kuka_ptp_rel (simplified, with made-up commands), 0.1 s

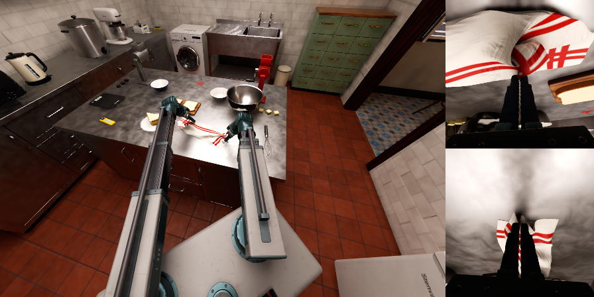R joints 29 22 29 20 -72 -49, 544 -359 28, 42 13 -90, -28 96 1, 3. L joints -23 173 176 23 -66 -47, 791 -245 41, 22 -49 -84, 91 42 0, 3. Torso joints 653. Camera 28 -39 698, 54 -31 -78, -49 -87 0

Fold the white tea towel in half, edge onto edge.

R: PTP_REL {A1 0.60, A2 -3.7, A3 -3.8, A4 1.83, A5 0.69, A6 -1.82}
R: GRIP(5.4)
L: PTP_REL {A1 1.17, A2 -6.8, A3 -6.8, A4 3.72, A5 1.56, A6 -2.83}
L: GRIP(5.6)
